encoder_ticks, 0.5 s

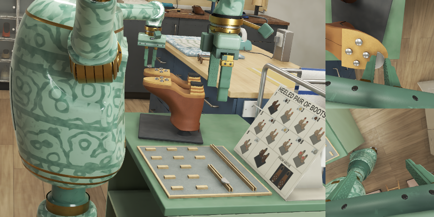R joints 12 129 11 121 164 -102 62, 319 -352 432, 0 0 -100, 0 -100 0, 110. L joints 87 102 -82 73 127 -110 -87, 255 717 249, -1 0 -100, -100 7 1, 19. Torso joints 367. Base. Camera 84 -1454 702, 11 95 -28, 99 -8 10
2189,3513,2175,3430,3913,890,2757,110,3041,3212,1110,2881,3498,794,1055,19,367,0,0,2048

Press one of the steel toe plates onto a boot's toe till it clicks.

2190,3513,2175,3430,3913,890,2758,110,3036,3213,1090,2883,3489,829,1038,34,367,0,0,2048
